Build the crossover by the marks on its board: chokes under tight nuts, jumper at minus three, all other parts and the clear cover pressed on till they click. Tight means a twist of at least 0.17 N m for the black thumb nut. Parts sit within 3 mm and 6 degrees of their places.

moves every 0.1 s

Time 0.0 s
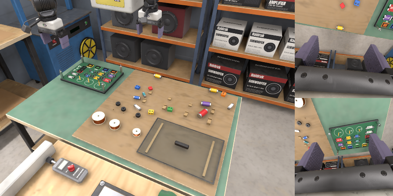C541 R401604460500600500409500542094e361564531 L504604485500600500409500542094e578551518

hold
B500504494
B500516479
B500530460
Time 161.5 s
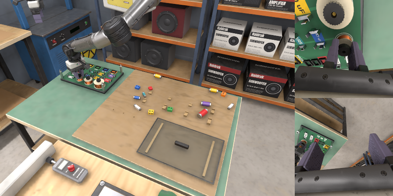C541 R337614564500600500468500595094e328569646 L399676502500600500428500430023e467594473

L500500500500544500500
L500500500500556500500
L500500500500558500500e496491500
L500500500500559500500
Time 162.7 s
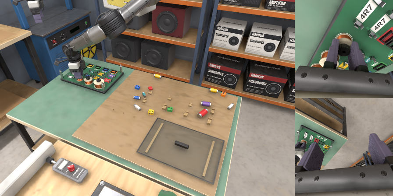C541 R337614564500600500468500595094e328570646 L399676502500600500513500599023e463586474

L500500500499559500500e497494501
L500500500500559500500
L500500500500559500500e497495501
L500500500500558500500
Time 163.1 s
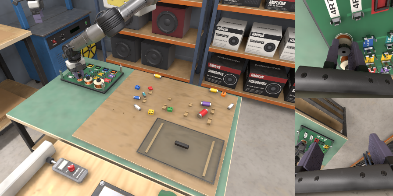C541 R337614564500600500468500595094e328570646 L399676502500600500582500557023e461584474

L500500500500558500500e497493501
L500500500500559500500
L500500500500559500500
L500500500500559500500e498496501
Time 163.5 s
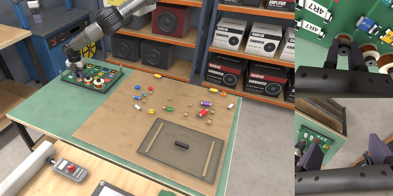C541 R337614564500600500468500595094e328570646 L399676502500600500598500478023e460583474

L500500500500558500500
L500500500500559500500e498495501
L500500500500559500500
L500500500500559500500e498497501
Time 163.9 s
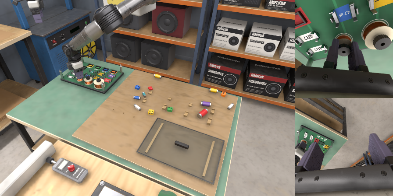C541 R337614564500600500468500595094e328569646 L399676502500600500550500413023e459581475

L500500500500558500500
L500500500500558500500e498497501
L500500500500555500500
L500500500500536500500
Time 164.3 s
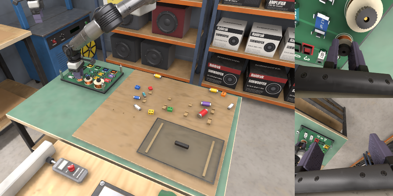C541 R337614564500600500468500595094e328569646 L399676502500600500474500403023e459581475

L500500500500514500500
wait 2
L500500500500500500510
L500500500500500500506
hold
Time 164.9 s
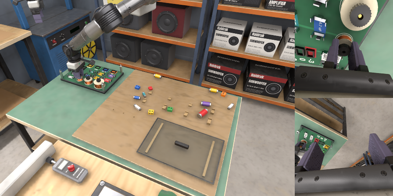C541 R337614564500600500468500595094e328569646 L399676502500600500469500405023e459581475

hold
hold
hold
L500500500500488500500e500498500
L500500500500466500500
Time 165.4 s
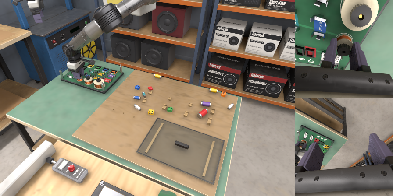C541 R337614564500600500468500595094e328569646 L399676502500600500474500403029e459581475

L500500500500449500500e500501500
L500500500500442500500
L500500500500441500500e500501500
L500500500500441500500
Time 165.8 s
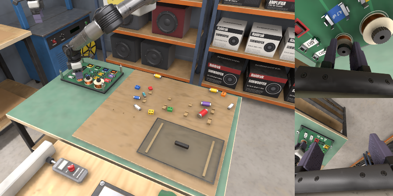C541 R337614564500600500468500595094e328569646 L399676502500600500549500413029e459581475

L500500500500441500500
L500500500500441500500e502502499
L500500500500442500500
L500499500500442500500
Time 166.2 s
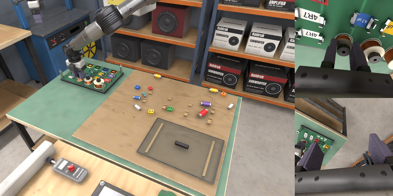C541 R337614564500600500468500595094e328569646 L399676502500600500595500467029e460582475

L500500500500442500500e502503499
L500500500500441500500
L500500500500441500500e500502500
L500500500500441500500
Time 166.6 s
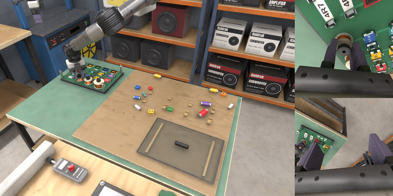C541 R337614564500600500468500595094e328570646 L399676502500600500582500557029e461584474

L500500500500442500500
L500500500500442500500e503505499
L500500500500442500500
L500500500500441500500e503504499
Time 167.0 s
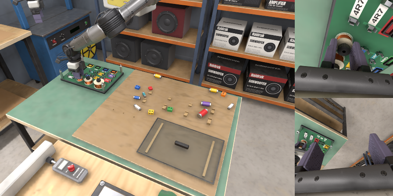C541 R337614564500600500468500595094e328570646 L399676502500600500525500597029e462586474

L500500500500441500500
L500500500500441500500e503504499
L500500500501441500500
L500500500500442500500e504505499
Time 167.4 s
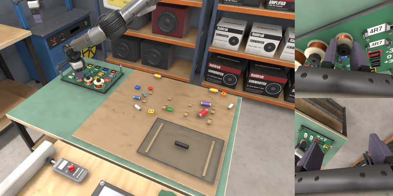C541 R337614564500600500468500595094e328570646 L399676502500600500436500577029e464588473

L501500500500442500500
L500500500500441500500e502506500
L500501500500441500500
L499500500500442500500e503505500
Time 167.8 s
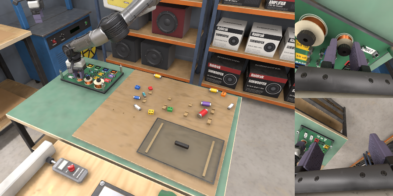C541 R337614564500600500468500595094e328570646 L399676502500600500400500505029e465591473

L500500500500442500500
L500500500500442500500e505506499
L501500500500454500471
L500500500500476500500
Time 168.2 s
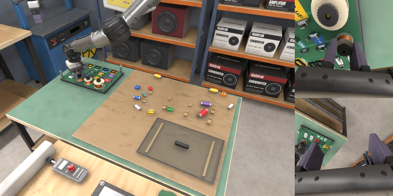C541 R337614564500600500468500595094e328570646 L399676502500600500425500434029e467593473

hold
hold
L500500500
hold
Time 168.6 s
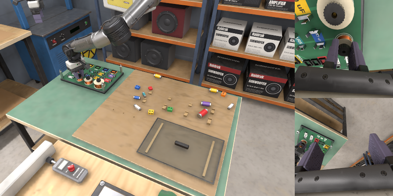C541 R337614564500600500468500595094e328570646 L399676502500600500429500429023e467594473

L500500500500512500500
L500500500499534501500e497494500
L500500500500551501500
L500500500500558500500e496491500
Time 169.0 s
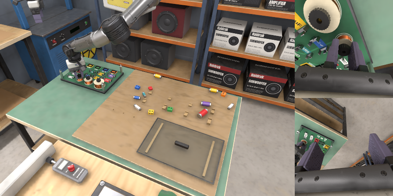C541 R337614564500600500468500595094e328569646 L399676502500600500407500463023e466592473

L500500500500559500500
L500500500500559500500e495492501
L500500500500559500500
L500500500500558500500e495492501
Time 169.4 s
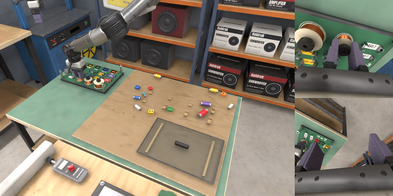C541 R337614564500600500468500595094e328569646 L399676502500600500410500544023e464589473

L500500500500558500500
L500500500500559500500
L500500500500559500500e496493501
L501500500500558500500
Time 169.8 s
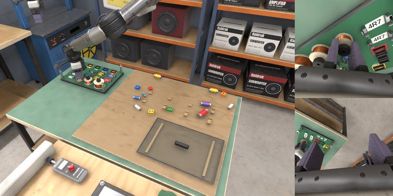C541 R337614564500600500468500595094e328570646 L399676502500600500472500596023e463587474

L501500500500559500500
L501500500500559500500e497495501
L500500500500559500500
L500500500500558500500e497494501
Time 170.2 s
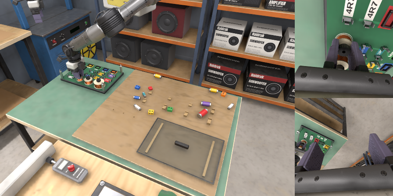C541 R337614564500600500468500595094e328570646 L399676502500600500552500585023e461585474

L500500500500558500500
L500500500500559500500e497494501
L500500500500559500500
L500500500500559500500
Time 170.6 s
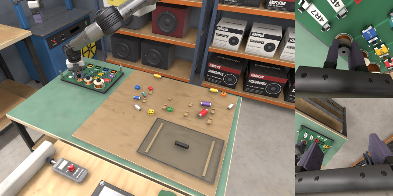C541 R337614564500600500468500595094e328570646 L399676502500600500598500519023e460583474

L500500500500558500500e498496501
L500500500500558500500
L500500500500559500500
L500500500500559500500e498497501
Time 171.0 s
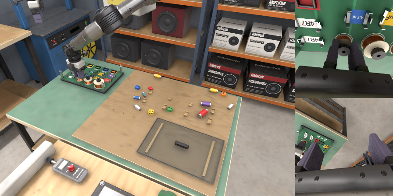C541 R337614564500600500468500595094e328570646 L399676502500600500580500440023e460582475

L500500500500559500500
L500500500500558500500
L500500500500559500500e498497501
L500500500500559500500
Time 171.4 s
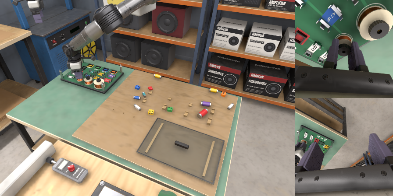C541 R337614564500600500468500595094e328569646 L399676502500600500521500402023e459581475

L500500500500546500500
L500500500500524500500
hold
hold
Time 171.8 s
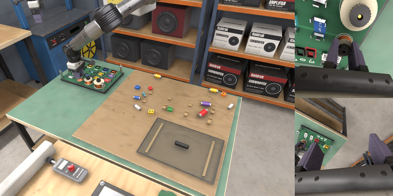C541 R337614564500600500468500595094e328569646 L399676502500600500468500405023e459581475

hold
L500500500500500500510
L500500500500500500506
hold
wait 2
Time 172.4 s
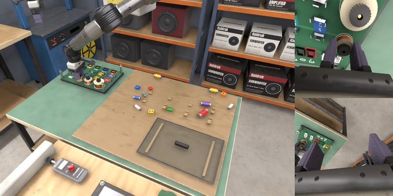C541 R337614564500600500468500595094e328569646 L399676502500600500468500405029e459581475

hold
L500500500500487500500e498498501
L500500500500465500500
L500500500500449500500
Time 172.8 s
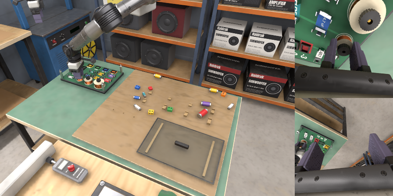C541 R337614564500600500468500595094e328569646 L399676502500600500499500400029e459580475

L500500500500442500500e500502500
L500500500500441500500
L499500500500442500500
L500500500500442500500e500502500
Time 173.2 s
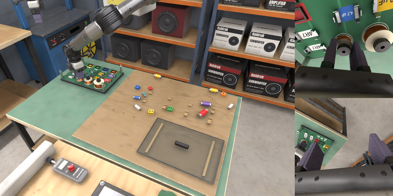C541 R337614564500600500468500595094e328569646 L399676502500600500573500431029e460582475

L500500500500441500500
L500499500500441500500
L500500500500441500500e502503499
L500500500500442500500
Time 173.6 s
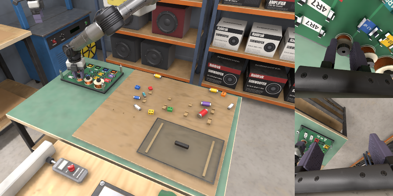C541 R337614564500600500468500595094e328570646 L399676502500600500600500508029e460583474

L500500500500441500500e500501500
L501500500500441500500
L500500500500441500500
L500500500500442500500e503505499
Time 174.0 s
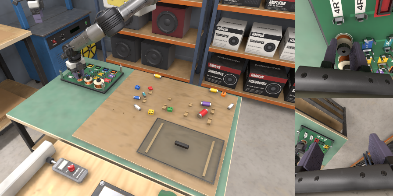C541 R337614564500600500468500595094e328570646 L399676502500600500561500579029e461584474

L500500500500442500500
L500500500500441500500e503504499
L500501500501441500500
L500500500500442500500e503504499
